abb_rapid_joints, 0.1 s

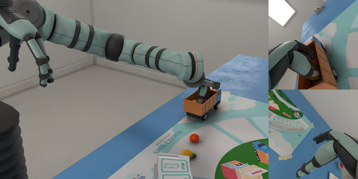R joints 146 45 -97 118 -114 86 -102, 433 15 301, 0 0 -100, 100 0 0, 81, tips 13 -10 103, 18 89 104, 3 90 105. L joints 40 62 -20 79 69 -133 154, 517 580 52, 2 17 -99, 19 -97 -16, 31, tips 12 -17 105, 18 -61 106, 3 -60 105. Torso joints 168. Camera 884 -281 486, -55 74 -40, 80 60 0
T_ROB_R: MoveAbsJ [145.7,45.0,-97.3,117.8,-113.9,86.3,-102.2], vmax, fine, tool0;
T_ROB_R: g_MoveTo 80.6;
T_ROB_R: Set_thumb [12.6,-10.3,103.3];
T_ROB_R: Set_index [17.8,89.0,104.3];
T_ROB_R: Set_middle [3.4,89.6,105.3];
T_ROB_L: MoveAbsJ [40.3,62.2,-19.9,78.8,68.8,-133.1,153.9], vmax, fine, tool0;
T_ROB_L: g_MoveTo 30.6;
T_ROB_L: Set_thumb [12.3,-17.3,104.7];
T_ROB_L: Set_index [18.2,-60.9,105.7];
T_ROB_L: Set_middle [2.9,-60.1,105.2];
Set_torso [168.5];

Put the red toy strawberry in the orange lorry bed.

T_ROB_L: MoveAbsJ [40.5,62.5,-19.3,79.1,69.5,-134.2,154.1], vmax, fine, tool0;
T_ROB_L: g_MoveTo 30.7;
T_ROB_L: Set_thumb [12.4,-16.7,104.7];
T_ROB_L: Set_index [18.2,-61.0,105.7];
T_ROB_L: Set_middle [2.9,-60.3,105.1];
